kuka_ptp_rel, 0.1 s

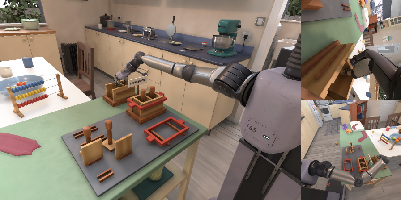R joints 136 114 66 62 -90 -62 -72, 294 -705 91, 8 -39 -92, 98 19 1, 7, tips 12 26 105, 18 45 106, 3 46 105, -10 47 102. Torso joints 745. Base. Camera 601 182 514, -44 -76 -48, -88 48 5

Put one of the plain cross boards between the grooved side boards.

PTP_REL {A1 -0.05, A2 -0.02, A3 0.00, A4 -0.01, A5 0.05, A6 0.03, A7 -0.01}
GRIP(0.0)
